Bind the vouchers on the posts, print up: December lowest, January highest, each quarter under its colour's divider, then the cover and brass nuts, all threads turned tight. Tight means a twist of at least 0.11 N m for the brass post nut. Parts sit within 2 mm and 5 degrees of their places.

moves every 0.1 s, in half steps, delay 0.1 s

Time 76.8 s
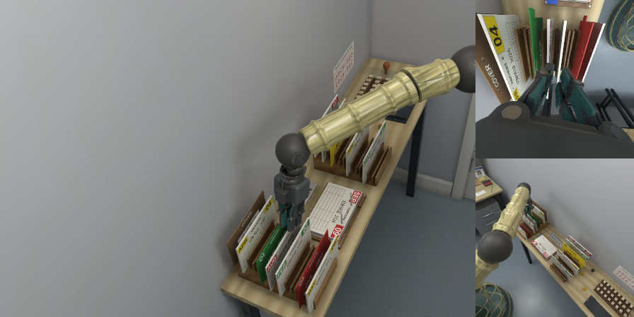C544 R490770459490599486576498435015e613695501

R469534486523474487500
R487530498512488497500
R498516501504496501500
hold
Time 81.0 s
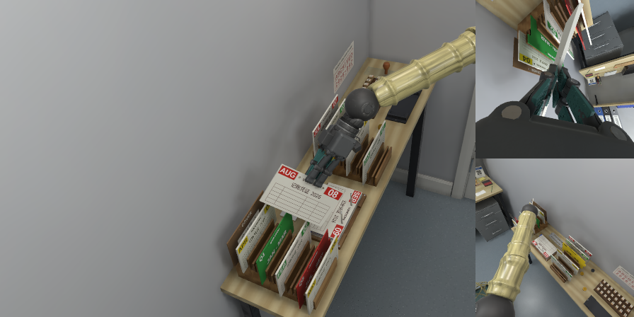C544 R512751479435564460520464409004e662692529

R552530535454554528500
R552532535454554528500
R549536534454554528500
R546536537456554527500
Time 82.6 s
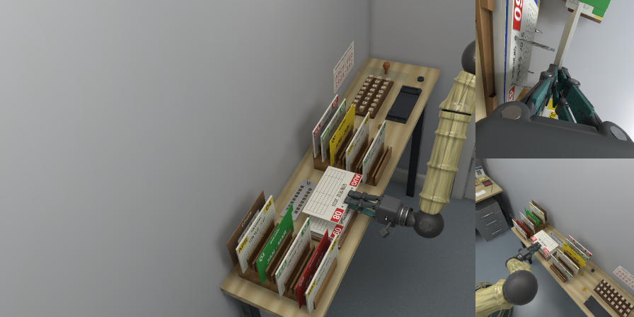C544 R539805499414500552500400500004e635712532

R498502499
hold
hold
R502498499501500502500
R502500499
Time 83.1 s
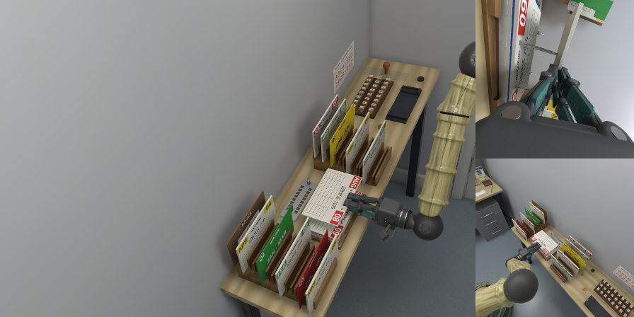C544 R539806498414501552499400500004e633713532

R499502498498502499500
R497504497496502495500
R498510499
R500516500
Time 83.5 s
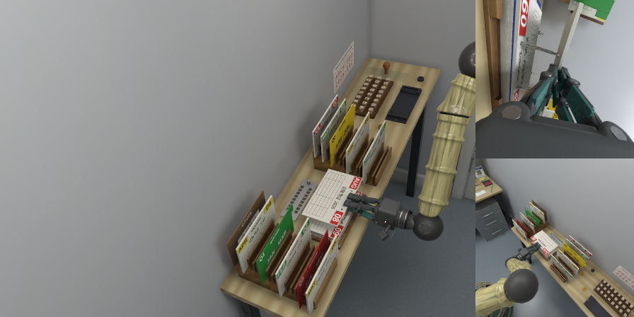C544 R539806498415502552498400501004e633713532

R500532500499500498500
R500542500499500496500
R500540500496500495500
R500528500
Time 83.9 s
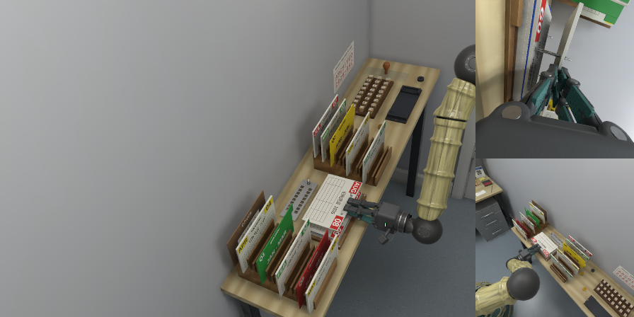C544 R539812498415504552496400502005e630717533

R500514500499500498500
hold
hold
R502498499500500500510
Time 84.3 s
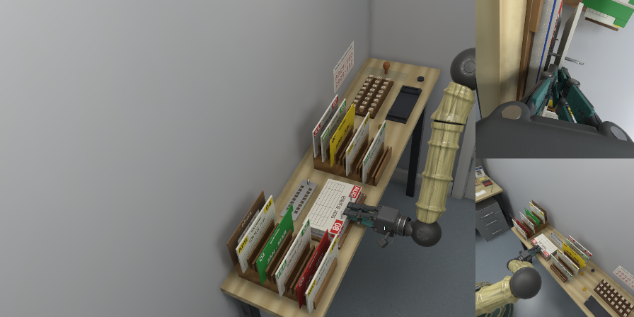C544 R539817498415507552494400503004e628720533

R500498500500500500509
R500500500
R500500500
hold
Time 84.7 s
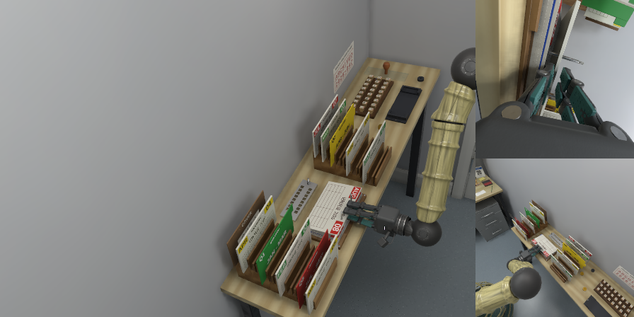C544 R539816498415507552494400503015e629720533

R520496490
R547494474503496497500
R555480482514484492500e551478517
R545462506527468484500e620468542
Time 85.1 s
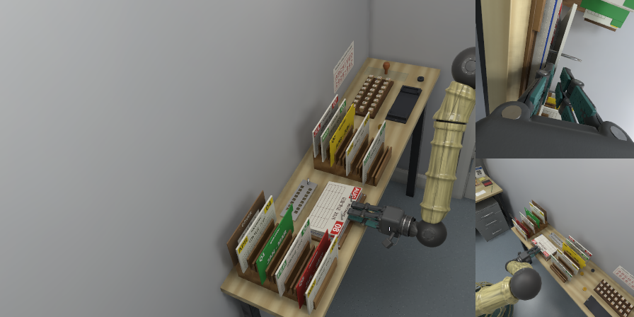C544 R544816495414507551493400502015e630719533

R530454525532458480500e672470556
R512452536534456480500e691484555
R499454540534458480500e691500547
R492452544533458478500e680508531
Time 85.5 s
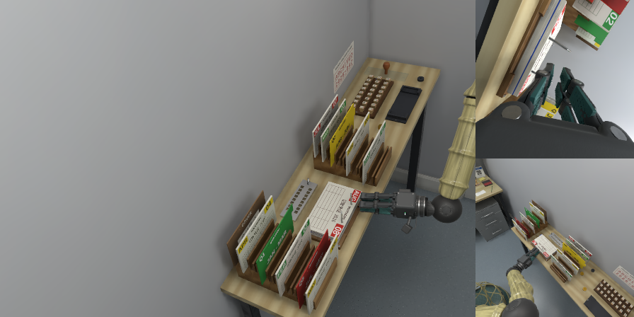C544 R550807499405510528483404477015e661713544

R492452550533456478500e652492508
R490452553533456478500
R488452551533456478500
R486452552534456480500
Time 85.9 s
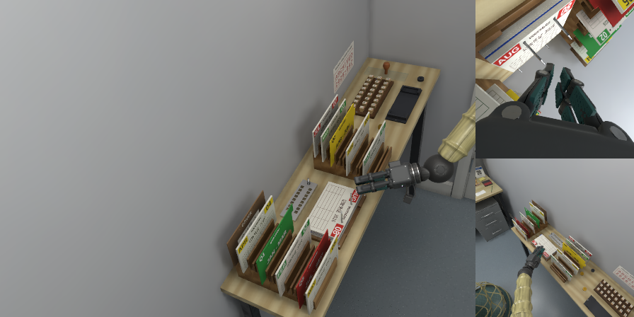C544 R548797510402522501481416449015e692712547

R486456554534458480500
R486460554533460478500
R486462554531460478500e531588535
R486458560533458478500e496548522
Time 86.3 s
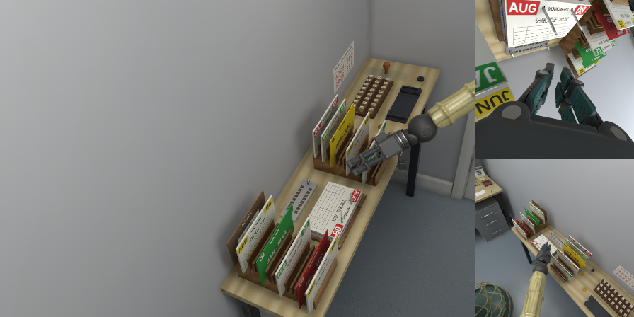C544 R545788521411539478490435425015e707721550

R481450564539450476500e460498505
R479446564542444473500e430472497
R478450567544444473500e412460490
R477452571544444473500
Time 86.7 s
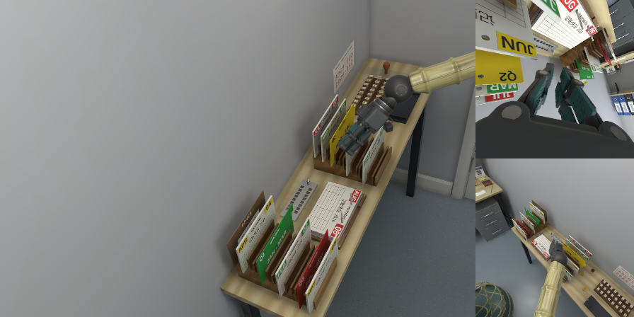C544 R542778536430562463511459410015e701725553

R477456573544446473500
R474460570544446473500
R474462570544446473500
R475468574546446472500
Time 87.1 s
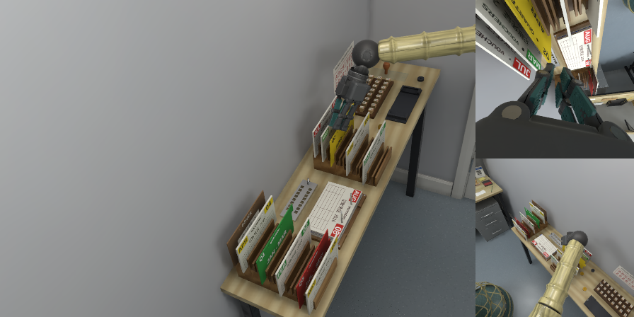C544 R537768552460584464545484412015e678715548

R476474576546446472500
R477488571544448473500
R478506567543452475500
R483522551534462482500
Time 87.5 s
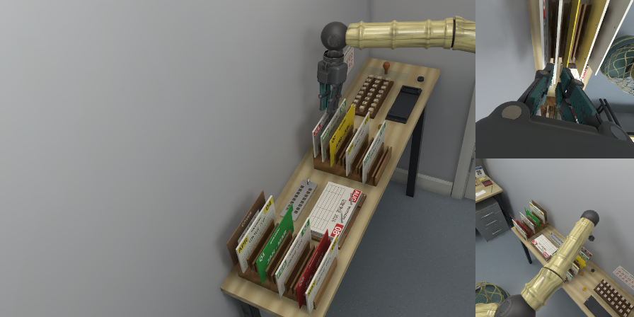C544 R532762568489598483575497434015e652709538

R490532530522478489500e466508491
R496524514511492495500
R499512502
hold
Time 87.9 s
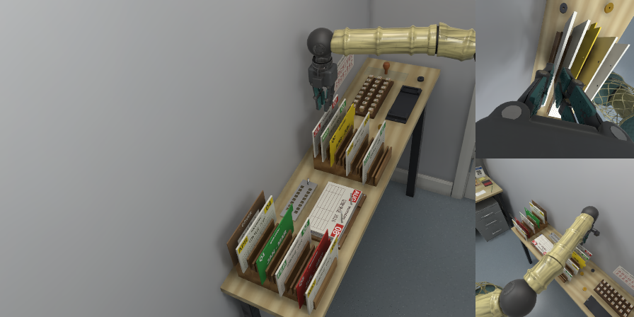C544 R530767576500600498586499449015e643710535

hold
R502498499
hold
hold
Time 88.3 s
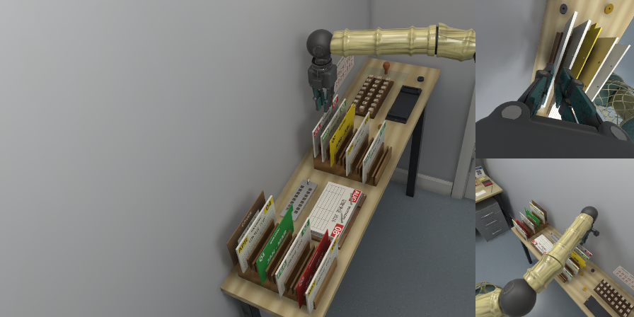C544 R530767576500600499586499449015e643710535

R499498496
hold
hold
R499502498
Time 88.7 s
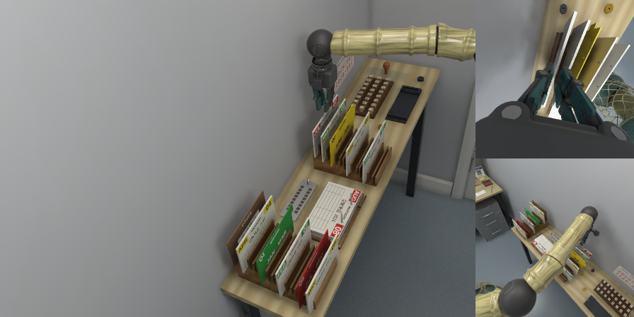C544 R530767576500600499586499449015e643709535

R502512499
R504522499
R504534499
R500540500
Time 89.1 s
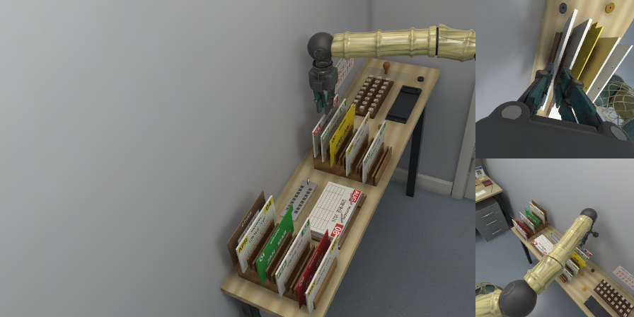C544 R531771576500600499586499449015e644710536

R500532500
R500520500502502501500
hold
R501500498500500500485
